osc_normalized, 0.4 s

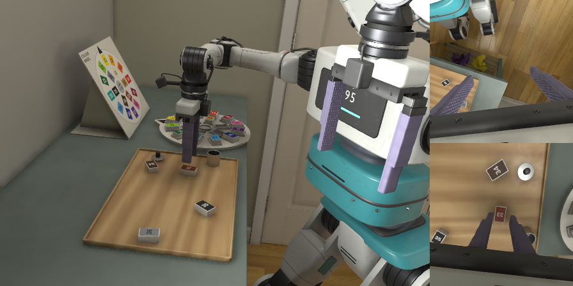R 387 -278 63, -1 -1 -100, -63 -78 1, 37. L 320 222 285, 0 0 -100, 0 100 0, 128. Base. Camera 760 633 551, -40 -82 -41, -91 40 8

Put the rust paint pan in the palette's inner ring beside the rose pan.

[0.007, 0.012, -0.042, 0.005, -0.002, 0.009, 0.42, 0.000, 0.000, 0.000, 0.000, 0.000, 0.000, -1.00, 0.000, 0.000, 0.000]
